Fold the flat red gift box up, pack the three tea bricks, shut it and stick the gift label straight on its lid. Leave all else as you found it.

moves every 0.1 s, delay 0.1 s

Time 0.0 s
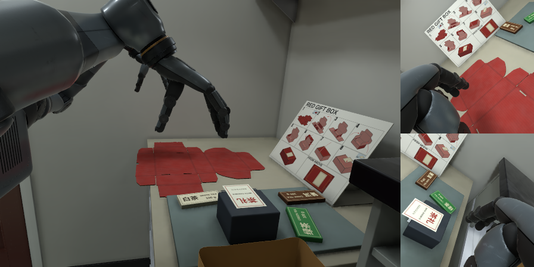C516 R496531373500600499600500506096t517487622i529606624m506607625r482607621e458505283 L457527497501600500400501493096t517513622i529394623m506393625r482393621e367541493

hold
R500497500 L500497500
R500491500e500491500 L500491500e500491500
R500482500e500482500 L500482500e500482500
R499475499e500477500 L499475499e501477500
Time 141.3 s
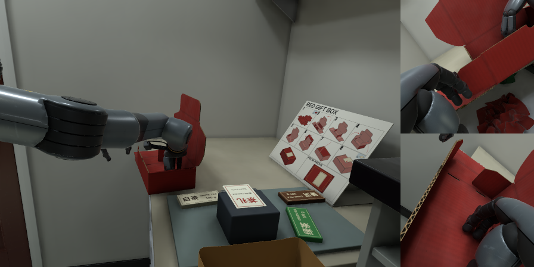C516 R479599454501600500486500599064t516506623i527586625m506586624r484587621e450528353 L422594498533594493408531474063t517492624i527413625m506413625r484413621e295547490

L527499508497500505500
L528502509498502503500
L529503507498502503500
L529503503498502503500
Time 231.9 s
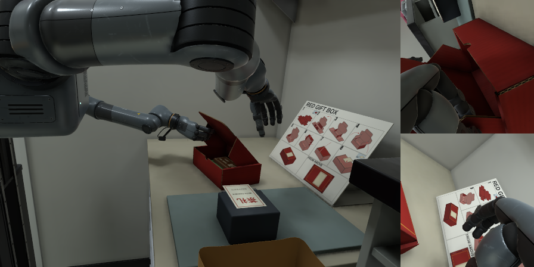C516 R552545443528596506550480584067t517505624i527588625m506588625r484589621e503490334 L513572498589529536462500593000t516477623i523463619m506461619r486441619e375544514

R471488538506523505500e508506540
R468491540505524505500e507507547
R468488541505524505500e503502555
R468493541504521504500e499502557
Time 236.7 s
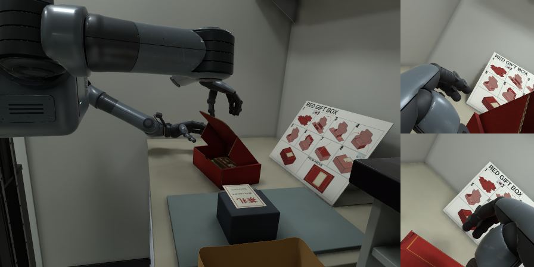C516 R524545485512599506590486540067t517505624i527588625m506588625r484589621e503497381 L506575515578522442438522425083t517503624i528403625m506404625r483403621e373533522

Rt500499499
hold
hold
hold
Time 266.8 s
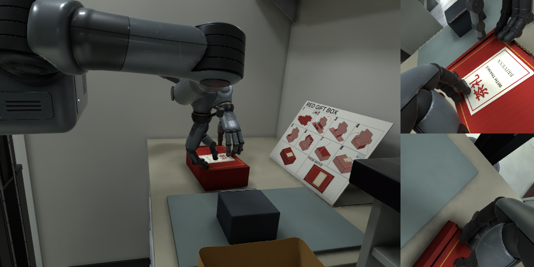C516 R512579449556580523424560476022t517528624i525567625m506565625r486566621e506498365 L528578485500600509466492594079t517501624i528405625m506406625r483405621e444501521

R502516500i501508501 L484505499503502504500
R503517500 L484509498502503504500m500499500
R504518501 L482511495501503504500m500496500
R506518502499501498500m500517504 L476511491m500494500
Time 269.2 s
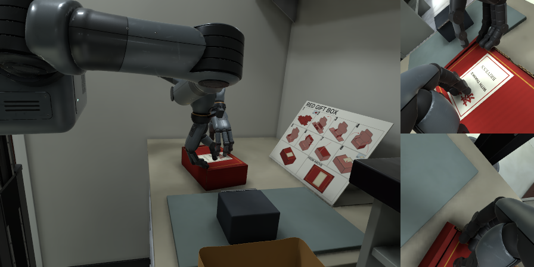C516 R512579449556580524424560476020t517528624i525565625m506563624r486566621e506498365 L518578488498600510469490595086t517501624i528405625m506392624r483405621e436499526

Ri501511501 L476511499m500519502
L475511496m500518501
L475510495m500514500
Ri501511502m500525505 L475509495
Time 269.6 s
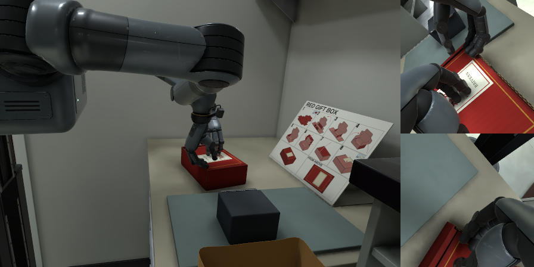C516 R512579449556580524424560476020t517528624i525565624m506564624r486566621e506498365 L509578486498599511469489594077t517501624i528405625m506410625r483405621e431497529

L480508496m500502501
L490508499m500498501
Ri501511502m500525505 L498507501m500495501
Lm500493501
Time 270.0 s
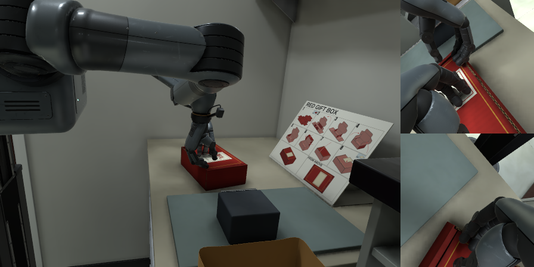C516 R512579449556580524424560476020t517528624i525565625m506564624r486566621e506498365 L502579485497599512468488594075t517501624i528405625m506415625r483405621e425495531

Rm500526505 Lm500491500
R504513498t500496500i501516501m500531504r500504499 L501504502i500501500m500489500e503495499
R502502497t500490500i502523500m500535502r499509500 L501495502m500488500
R500488491t500485500i503529498m500543499r499510500 L502484506i500502499m500489500
R498472482t500486499i503527496m500538496r499513500 L504472512i500501500m500495500
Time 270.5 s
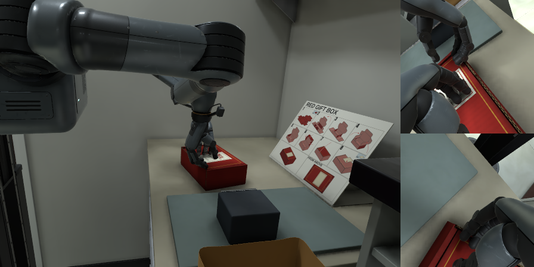C516 R512578449556580523424560476032t517525624i526573625m506572626r485569621e507497365 L502578485496599512469488594079t517501624i528405625m506407625r483405621e425493531

R498460474i501513497m500528494e501473475 L504468518500499501500i500499500m500501500
R501455468t500496500i499493501m500499499e499469468 L504470525500497500500i500499500m500503500
R503464472i499486502m500482501e498478470 L506474532501495500500
R503482485i499487502m500478502r500501500 L508477536501493500500
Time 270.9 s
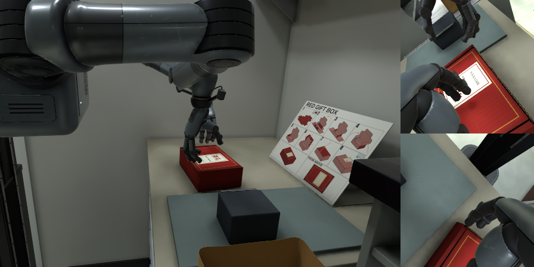C516 R512560437557579523424561476072t517511623i528592623m506606623r484582621e506485350 L504564494496599512467487593080t517501624i528406625m506404624r483405621e421487532

R502497497m500482501 L506485531500493501500
Rm500489501 L503494517
L501499505
hold
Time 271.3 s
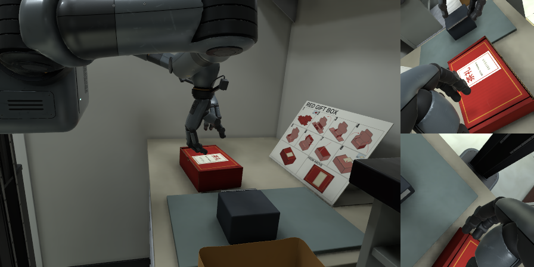C516 R512558436556580522424561476056t517511624i527583625m506584625r484583621e506485349 L507559504494599512460487591080t517501624i528406625m506405624r483405621e420485532

hold
hold
hold
R500502501 L500502501
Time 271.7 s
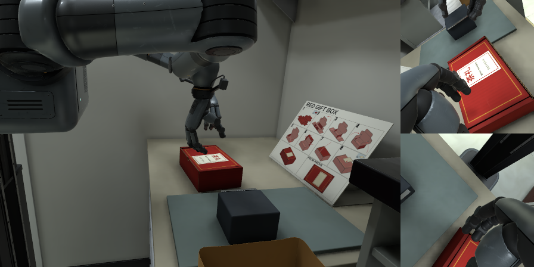C516 R512558435557579522424561476055t517511624i527583625m506582625r484583621e506485349 L507559504494599512460486591080t517501624i528406625m506405624r483405621e420485532

hold
L499501500
hold
hold
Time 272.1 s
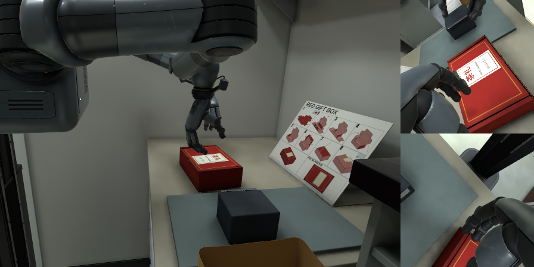C516 R512558435557579522424561476055t517511624i527583625m506582625r484583621e506485349 L506559504494599512460486591080t517501624i528406625m506405624r483405621e420485532

hold
hold
hold
hold
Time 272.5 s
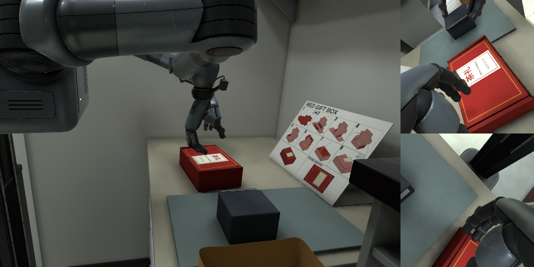C516 R512558435557579522424561476055t517511624i527583625m506582625r484583621e506485349 L506559504494599512460486591080t517501624i528406625m506405624r483405621e420485532

hold
L500500500
hold
hold
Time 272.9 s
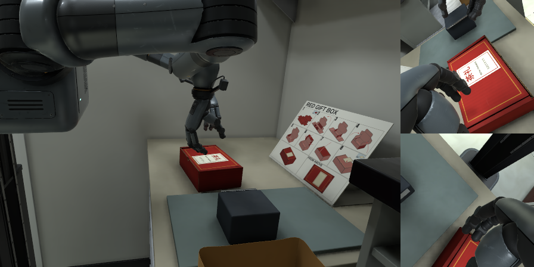C516 R512558435557579522424561476055t517511624i527583625m506582625r484583621e506485349 L506559504494599512460486591080t517501624i528406625m506405624r483405621e420485532

done
